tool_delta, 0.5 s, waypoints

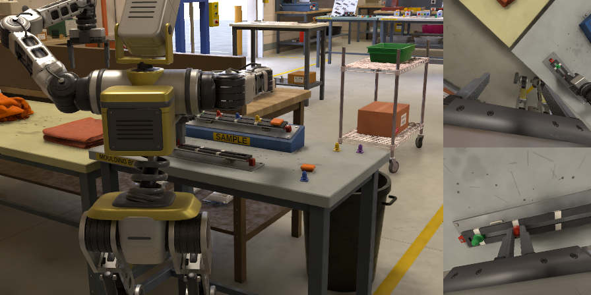R -155 517 1919, 1 100 0, 83 -1 -55, 13. L -456 256 1969, 0 100 0, 100 0 -7, 110. Base. Camera 569, -1 27 96, 100 2 0

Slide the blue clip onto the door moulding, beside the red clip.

R500499493501500500523 L500500500 B500500500
